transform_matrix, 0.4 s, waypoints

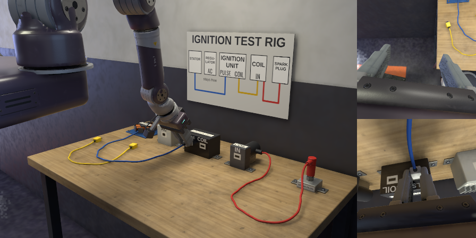R 556 -165 54, 57 -12 -81, 20 98 0, 19. L 293 349 301, 68 2 -73, -27 -92 -28, 94. Base. Camera -367 -706 437, 82 50 -28, 52 -85 -1
right matrix: -0.794 0.202 0.574 0.556 0.163 0.979 -0.119 -0.165 -0.586 -0.001 -0.810 0.054; gripper: 0.019
left matrix: 0.677 -0.271 0.684 0.293 -0.387 -0.922 0.017 0.349 0.626 -0.276 -0.729 0.301; gripper: 0.094
base: 0.000 0.000 0.000

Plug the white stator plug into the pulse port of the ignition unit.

right matrix: -0.794 0.202 0.573 0.554 0.163 0.979 -0.120 -0.165 -0.585 -0.002 -0.811 0.054; gripper: 0.000
left matrix: 0.680 -0.272 0.681 0.299 -0.387 -0.922 0.018 0.348 0.623 -0.276 -0.732 0.300
base: 0.001 0.000 0.000
